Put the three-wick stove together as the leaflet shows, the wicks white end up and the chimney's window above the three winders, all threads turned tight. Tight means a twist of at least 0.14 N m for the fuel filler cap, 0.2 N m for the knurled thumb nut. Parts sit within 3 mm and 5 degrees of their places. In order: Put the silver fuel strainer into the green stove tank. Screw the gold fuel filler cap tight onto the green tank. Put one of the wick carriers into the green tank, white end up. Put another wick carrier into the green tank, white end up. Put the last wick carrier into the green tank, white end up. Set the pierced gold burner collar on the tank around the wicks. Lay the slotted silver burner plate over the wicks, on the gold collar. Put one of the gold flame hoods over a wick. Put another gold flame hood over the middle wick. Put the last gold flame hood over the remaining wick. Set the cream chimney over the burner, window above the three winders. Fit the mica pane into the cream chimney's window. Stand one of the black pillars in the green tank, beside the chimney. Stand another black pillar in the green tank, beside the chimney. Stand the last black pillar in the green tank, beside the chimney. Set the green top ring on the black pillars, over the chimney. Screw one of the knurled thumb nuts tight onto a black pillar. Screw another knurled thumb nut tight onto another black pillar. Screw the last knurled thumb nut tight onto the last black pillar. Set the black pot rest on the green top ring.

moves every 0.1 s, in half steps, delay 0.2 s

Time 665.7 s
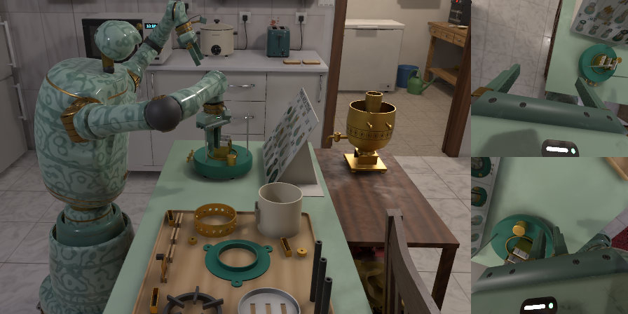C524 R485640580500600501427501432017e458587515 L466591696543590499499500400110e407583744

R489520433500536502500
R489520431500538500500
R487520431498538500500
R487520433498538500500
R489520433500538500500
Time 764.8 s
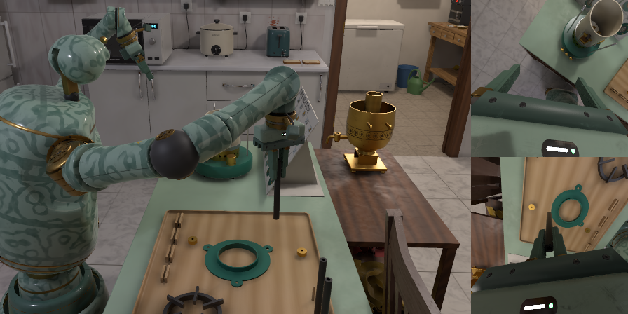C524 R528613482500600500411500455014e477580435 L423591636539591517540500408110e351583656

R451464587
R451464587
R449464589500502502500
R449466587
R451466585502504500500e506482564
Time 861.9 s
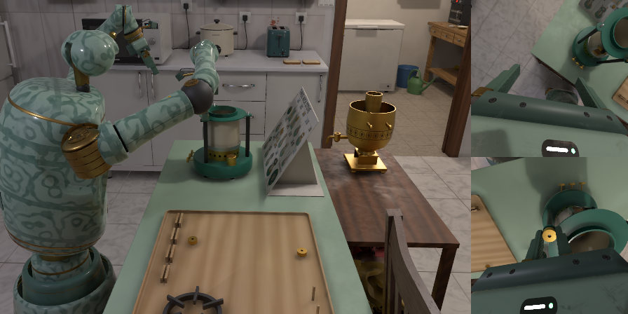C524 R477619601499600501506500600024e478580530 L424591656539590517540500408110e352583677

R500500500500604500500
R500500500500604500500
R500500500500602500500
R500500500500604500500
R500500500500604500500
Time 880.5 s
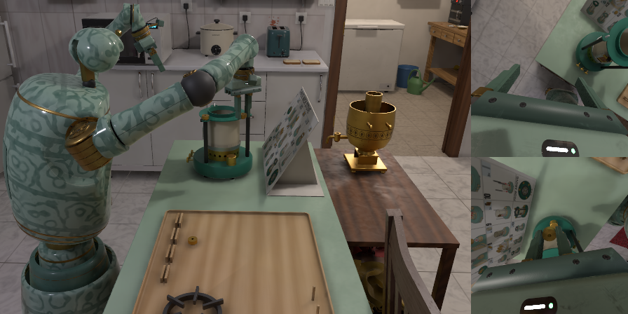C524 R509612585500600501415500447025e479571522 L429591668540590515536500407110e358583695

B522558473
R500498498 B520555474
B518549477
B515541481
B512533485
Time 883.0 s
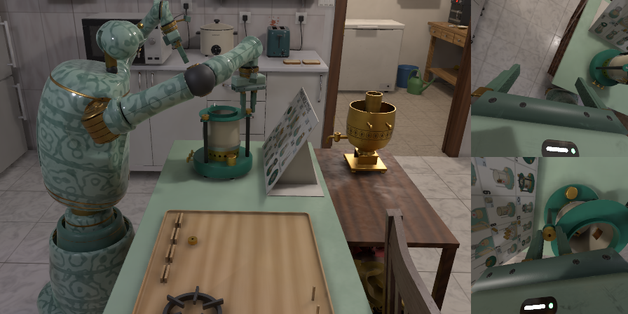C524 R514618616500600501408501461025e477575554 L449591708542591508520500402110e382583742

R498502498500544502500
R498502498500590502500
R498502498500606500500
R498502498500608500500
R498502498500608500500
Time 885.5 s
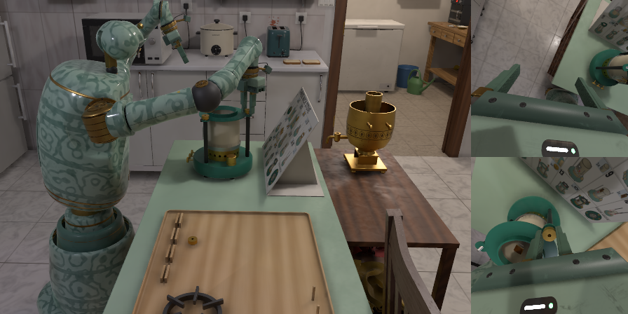C524 R514618616500600500577501436025e482587555 L449591708542590508520500402110e382583742

R498500500502524502500
hold
R498500500
R498500500500500500510
hold
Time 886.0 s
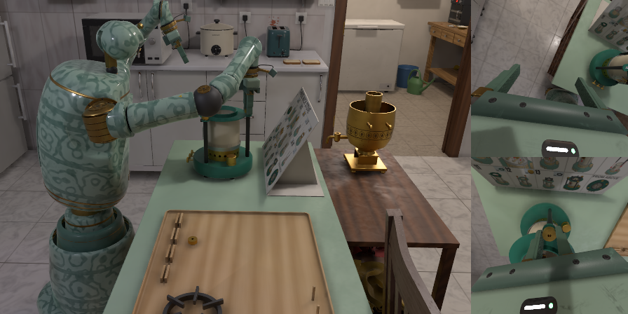C524 R514618616500600501528501404025e482591556 L449591708542590508520500402110e382583742

R498500500502494500500
R500498498502460500500
R500498498500420500500
R498498500500402500500
R498498500500396500500
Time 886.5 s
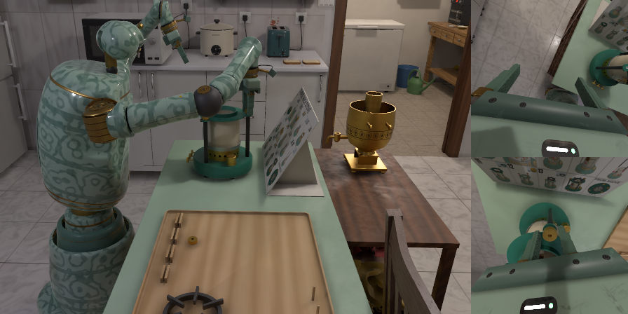C524 R514619616500600501540501408035e482591556 L449591708542591508520500402110e382583742

R500498500500396498500
R500498498500398498500
R498498498500396500500
R498498500500396500500
R500498500500398500500
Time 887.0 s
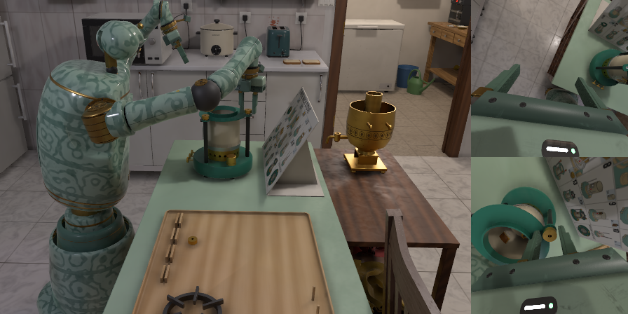C524 R514619616500600501598500480035e481586555 L449591708542590508520500402110e382583742

R500498500500398500500
R500498500500396500500
R498500498500396500500
R498498498500396500500
R500498498502398500500
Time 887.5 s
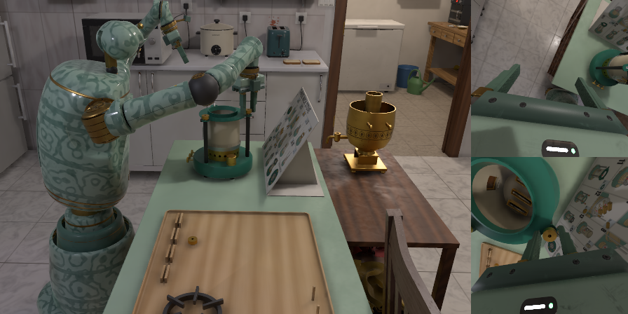C524 R514619616499600500571500571035e480581555 L449591708542590508520500402110e382583742

R500498500502396500500
R500498500500396498500
R498498500500396498500
R498498500500396500500
R500498498500398500500e498498500
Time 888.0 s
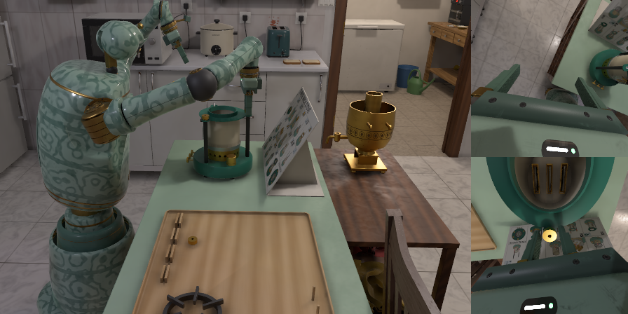C524 R514619616500600500480500598035e479578554 L449591708542591508520500402110e382583742

R500498500500398500500
R498500500500396500500
R498498500502396500500
R500498498500396500500
R500498498500396500500
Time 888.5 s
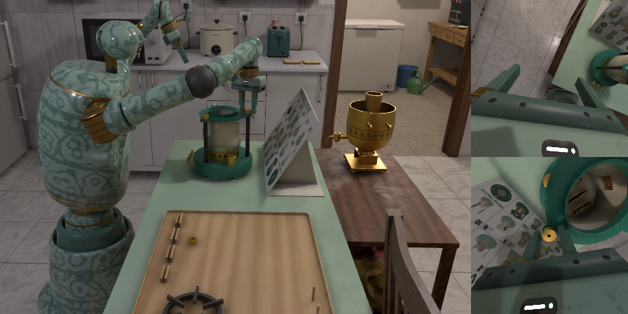C524 R514618616500600500408500538035e478576554 L449591708542590508520500402110e382583742

R498498500500398500500
R498498500500396500500
R500498500500396500500
R500498498500398500500
R498498498500398500500
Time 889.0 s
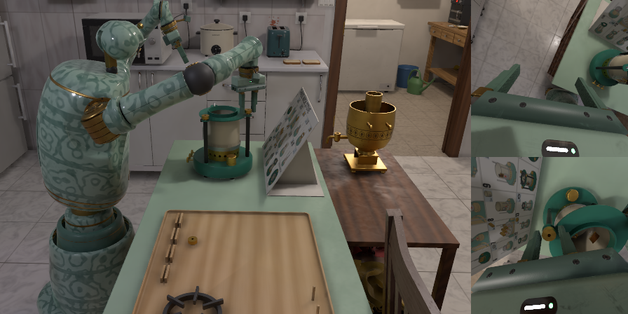C524 R514618616500600501417500444035e477573554 L449591708542590508520500402110e382583742

R498500498500396500500
R498500500500396500500
R498498500500402500500
R500498500500436500500
R500498500500476500500
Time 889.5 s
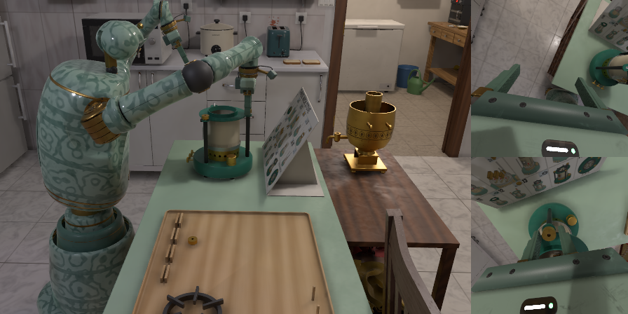C524 R514618616500600501500501400035e476572554 L449591708542590508520500402110e382583742

hold
hold
R498498498500502500466
hold
hold
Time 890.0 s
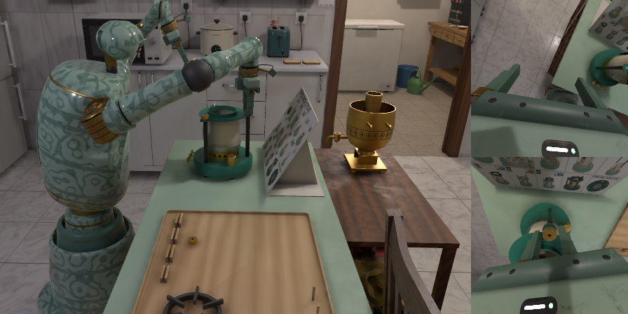C524 R514618616500600501529501404035e476571555 L449591708542590508520500402110e382583742

hold
R500500500500504500500
R500500500500542500500
R500500500500584500500
R500500500500604500500e506512497
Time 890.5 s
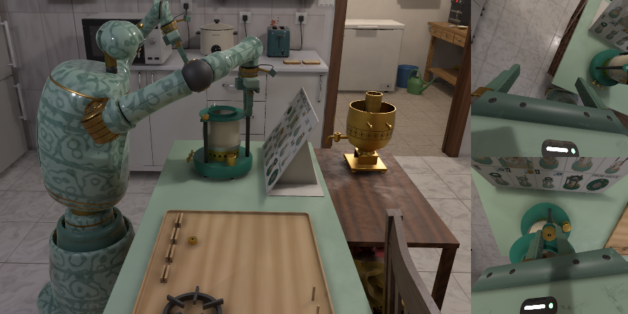C524 R514618616499600501527501404025e476571555 L449591708542590508520500402110e382583742

R500500498500608500500
R500500498500610500500
R500500498500610500500
R500500498500610500500
R498500498500610500500
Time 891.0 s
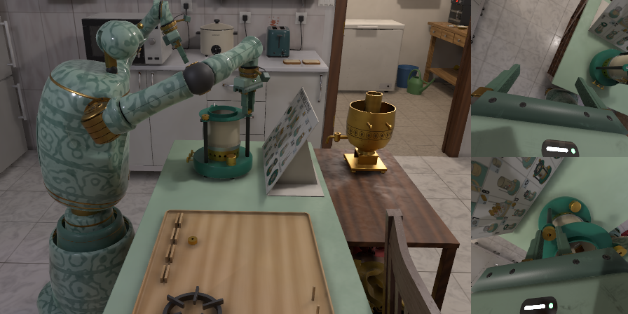C524 R514618616500600501440501420025e477573554 L449591708542590508520500402110e382583742

R498500498500608500500
R498500498500610500500
R498500498500608500500
R498500496500610500500
R498500496500610500500
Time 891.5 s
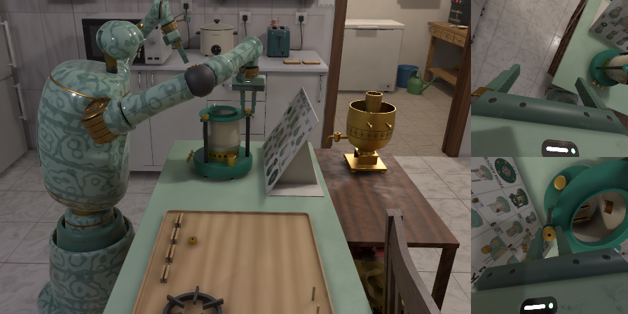C524 R514618616500600501402500522025e477575554 L449591708542591508520500402110e382583742

R496500499500610500500
R496500499500610502500e506518499
R496500499500608502500
R496500499500610502500
R496500499500610500500
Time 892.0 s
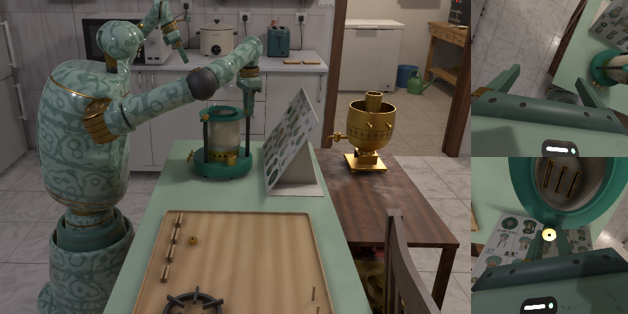C524 R514618616500600500469500595025e479577554 L449591708542591508520500402110e382583742

R496500499500610500500
R496500499500608502500
R496500501500608502500
R496500501500610500500
R496500501500608500500
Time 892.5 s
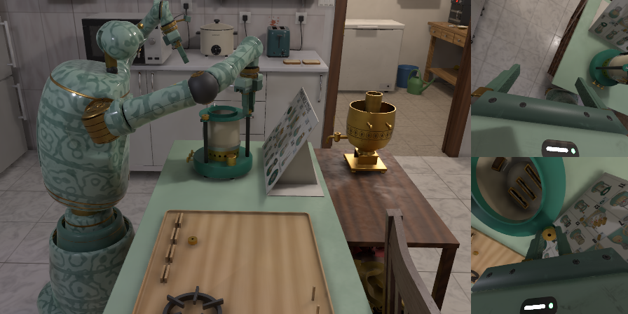C524 R514618616500600500566500575025e480580554 L449591708542591508520500402110e382583742

R496500501502610500500
R496500501502608500500
R496500501500608500500e507522505
R496500502500610500500
R498500502502610500500
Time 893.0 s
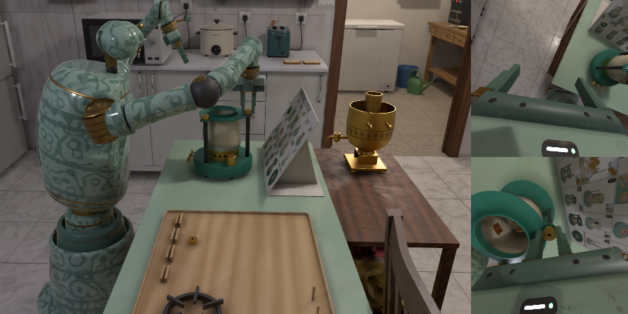C524 R514618616500600501598500481025e481584554 L449591708542591508520500402110e382583742

R498500502502610500500
R498500502502604500500
R498500502502568500500
hold
hold
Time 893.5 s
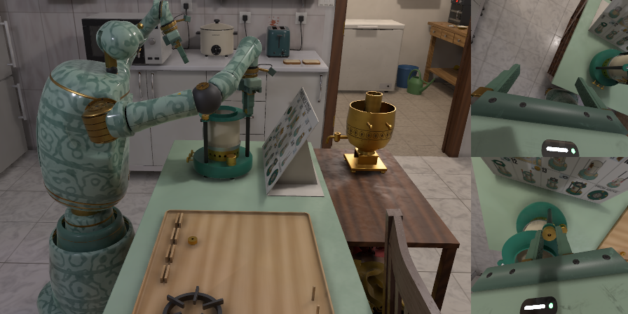C524 R514619616500600500539500408025e482589556 L449591708542590508520500402110e382583742

hold
R498500500500500502510
hold
R500500500502500500500
hold
R500498498500480500500
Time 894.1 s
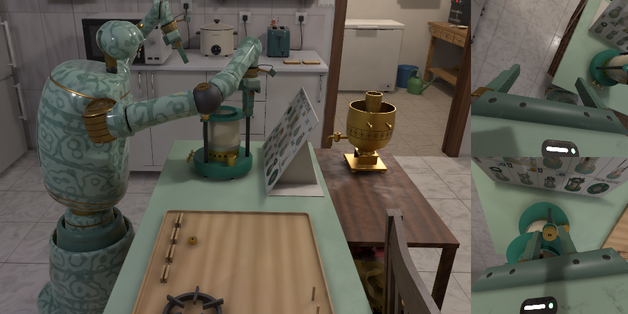C524 R514619616499600500534501406035e482589556 L449591708542591508520500402110e382583742

R498498500500438500500
R498498500500408500500
R498498498500398500500
R500498498500398500500
R500498500500396500500
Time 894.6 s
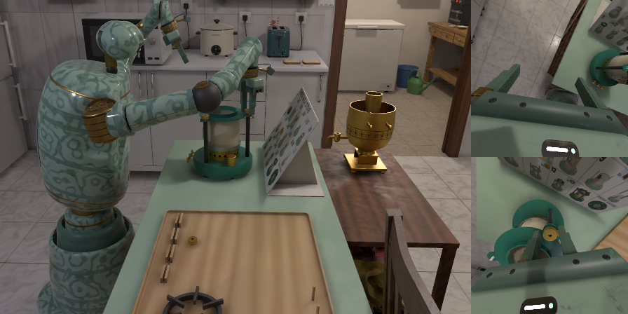C524 R514619616499600501569501427035e482587555 L449591708542590508520500402110e382583742

R500498500500396500500
R498498500502398500500
R498500498502396500500e499496496
R500500498500396498500
R500498500500398498500
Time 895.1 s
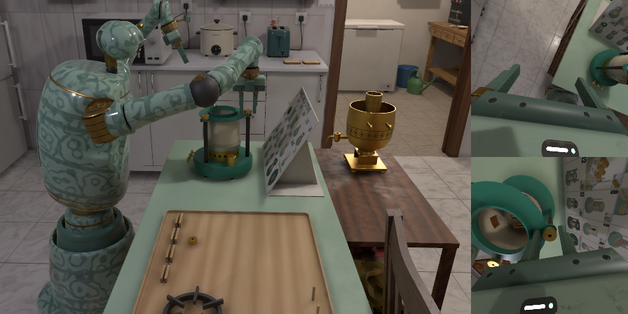C524 R514619616499600501599501516035e480583554 L449591708542590508520500402110e382583742

R498498500500396500500
R498498500500396500500
R500498498500398500500
R500498498500398500500
R500498500502396500500
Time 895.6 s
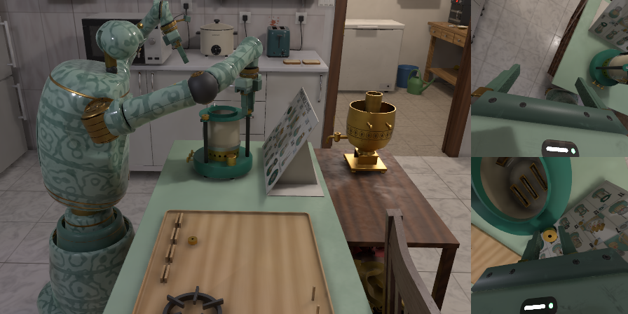C524 R514619616499600500541500591035e479580554 L449591708542591508520500402110e382583742

R498498500502396500500
R498500498500396498500
R500498500500398498500
R500498500500398500500
R498500500500396500500
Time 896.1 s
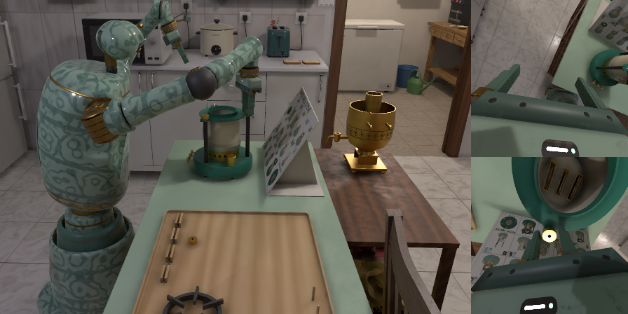C524 R514619616500600501447499585035e478577554 L449591708542591508520500402110e382583742

R498498500500396500500
R500498498500396500500
R498498498500396500500e499500496
R500500500500398500500
R500500500500396500500
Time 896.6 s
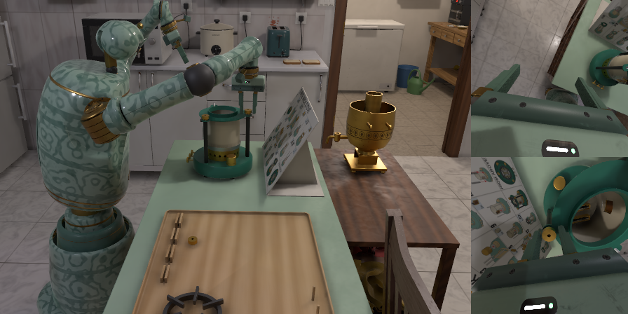C524 R514619616500600501400500503035e477574554 L449591708542590508520500402110e382583742

R498498500500396500500
R498498498500398500500
R500498500500416500500
R500498500500458500500
R498500500500488500500
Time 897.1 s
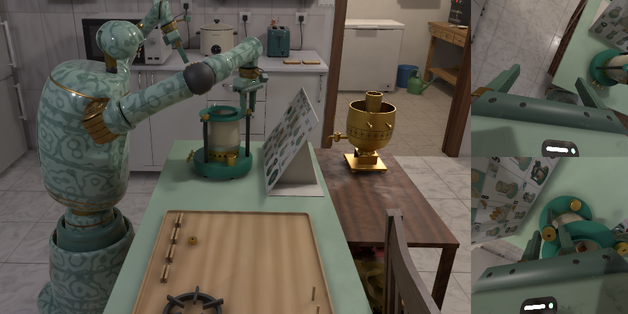C524 R514619616500600501442501419035e477573554 L449591708542590508520500402110e382583742

R498500498
hold
R500498498500502500466
hold
hold
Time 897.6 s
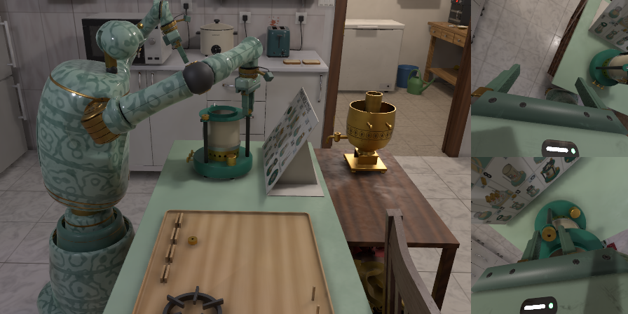C524 R514619616500600501459501409035e477573554 L449591708542590508520500402110e382583742

R498498500
R498498500500520500500
R498498500500560500500
R498498500500592500500
R498498500500602500500
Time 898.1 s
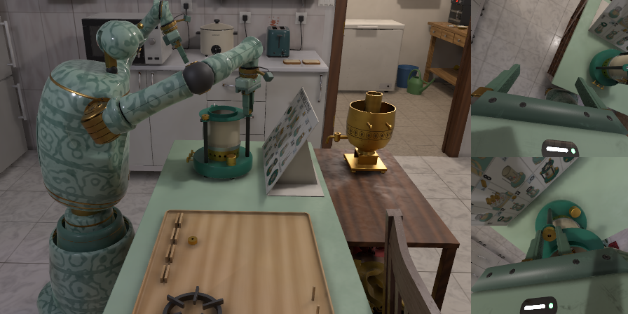C524 R514619616500600501453501412024e477573554 L449591708542591508520500402110e382583742

R498498498500604500500
R498498498500604500500
R498498498500604500500
R498498500500604500500
R498498500500604500500e506512499
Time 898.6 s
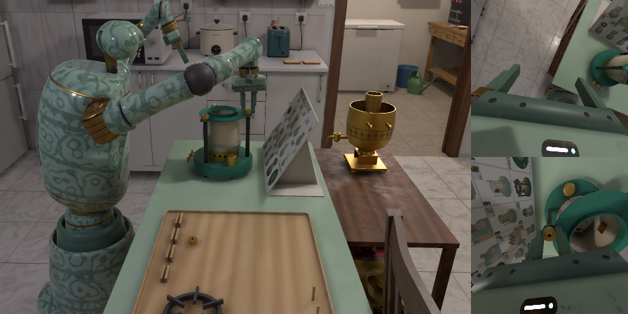C524 R514619616500600501401500486024e477574554 L449591708542591508520500402110e382583742

R496498501500604500500
R496498499500604500500
R496498499500604500500
R496498501500604500500
R496500501502604500500
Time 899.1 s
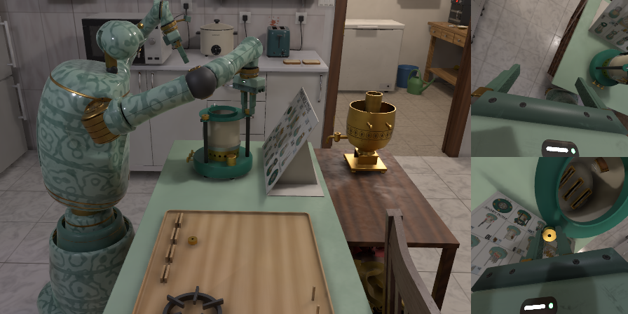C524 R514619616500600500433500574024e478576554 L449591708542591508520500402110e382583742

R496500501502604500500
R496500501500604502500
R496500501500604502500
R496500501500604502500e506520501
R496500501500604500500
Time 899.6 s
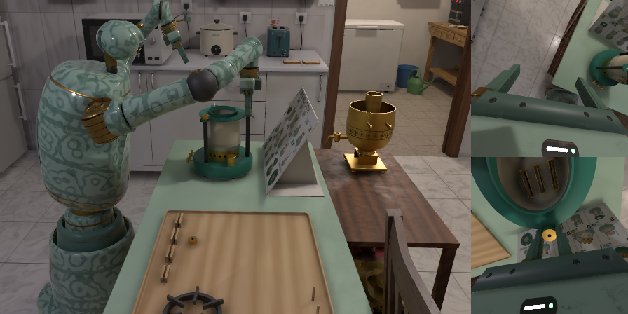C524 R514619616500600500526500597024e479579554 L449591708542591508520500402110e382583742

R496500501500602500500
R496500501502602500500
R496500501502604500500
R496500501500604502500
R496500501500604502500
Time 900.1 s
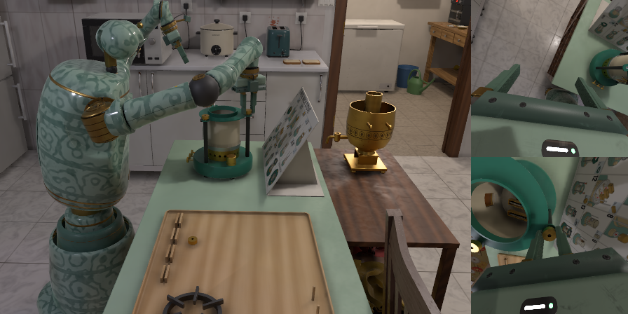C524 R514619616500600500595500533024e480583554 L449591708542591508520500402110e382583742

R496500502500604500500
R496500502502604500500
R496500502502604500500
R498500500500604502500
R498500500500584502500e505526507
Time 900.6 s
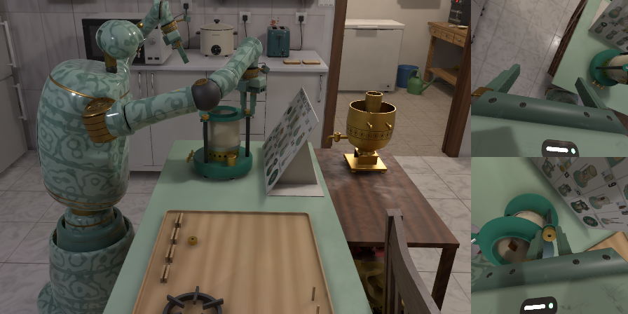C524 R514619616500600501579500439024e481586555 L449591708542591508520500402110e382583742

R498500500502544500500
hold
hold
hold
R498500500500500500510
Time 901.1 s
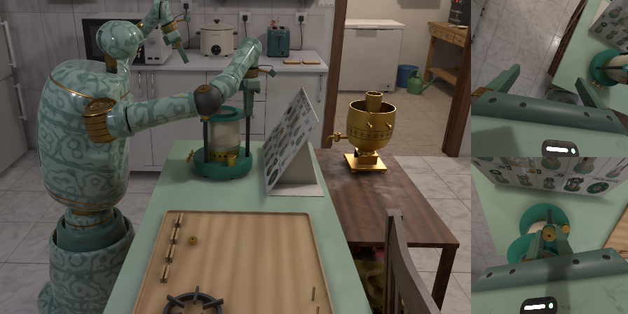C524 R514619616500600501532501405024e482590556 L449591708542590508520500402110e382583742

hold
R498498500
hold
R498498500500478500500
R500498500500438500500
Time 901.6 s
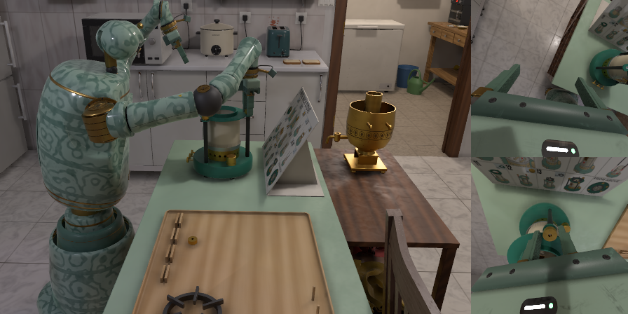C524 R514619616500600500532500405034e482590556 L449591708542591508520500402110e382583742

R500498498500408500500
R498498498500398500500
R498498500500396500500
R498500500500396500500
R500498500500396500500
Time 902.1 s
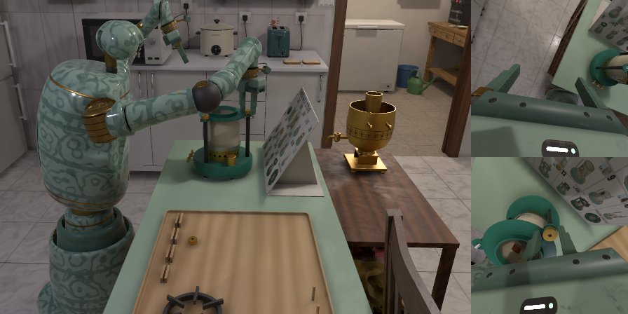C524 R514619616500600501585500448034e482587555 L449591708542590508520500402110e382583742

R500498498500396500500
R498498498500398500500
R498500500500398500500
R500498500500396500500e498496500
R500498500500396500500
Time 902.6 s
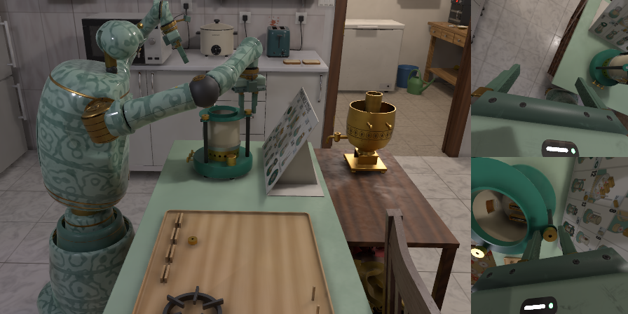C524 R514619616499600501594500533034e480583554 L449591708542590508520500402110e382583742

R498500500500398500500
R498498498500398500500
R498498498500396500500
R500498500502396500500
R500498500502396500500
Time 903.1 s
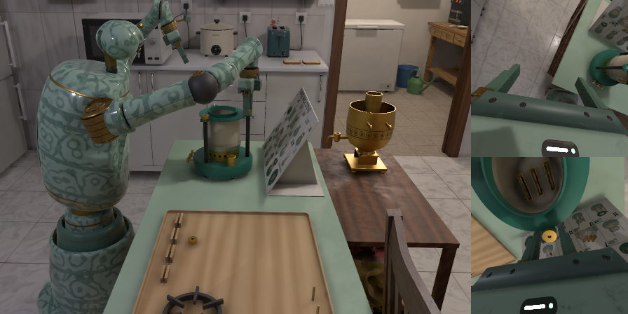C524 R514619616499600500516500599034e480580554 L449591708542590508520500402110e382583742

R500498498500396500500
R498500498500398500500
R498498500500398500500
R500498500502396498500
R500498500502396500500
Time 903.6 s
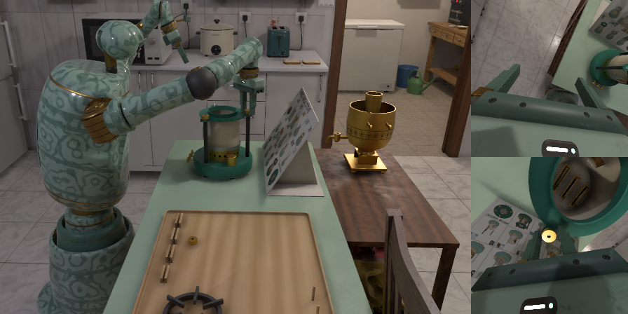C524 R514619616499600500426499568034e478577554 L449591708542590508520500402110e382583742

R500498498500398500500
R498498500500398500500
R498500500500396500500
R498500500500396500500
R498498498500398500500
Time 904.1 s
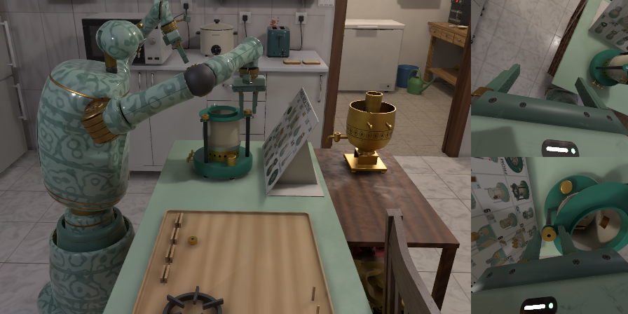C524 R514619616500600501403500476034e477574554 L449591708542590508520500402110e382583742

R500498498500396500500
R500498500500416500500
R498498500500456500500
hold
hold
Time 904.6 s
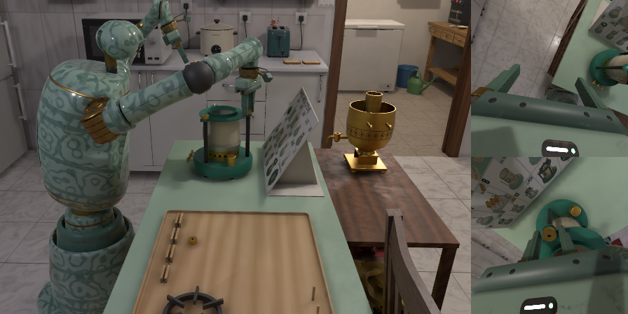C524 R514619616500600501455501411034e476573554 L449591708542590508520500402110e382583742

R500500500500502500466
R500500500
hold
hold
R498498498500504500500
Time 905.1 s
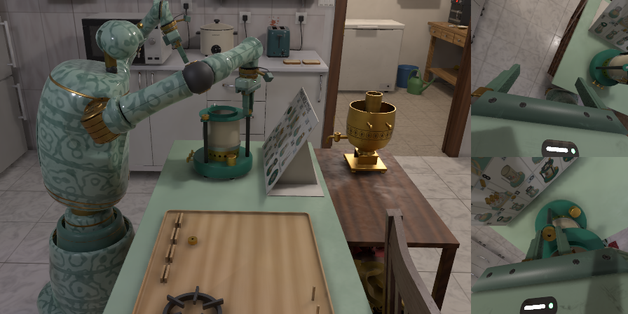C524 R514619616500600501456500410024e476573554 L449591708542590508520500402110e382583742

R498500498500540500500e503508496
R498500500500580500500
R498500500500600500500
R498500498500604500500
R498500498500604500500
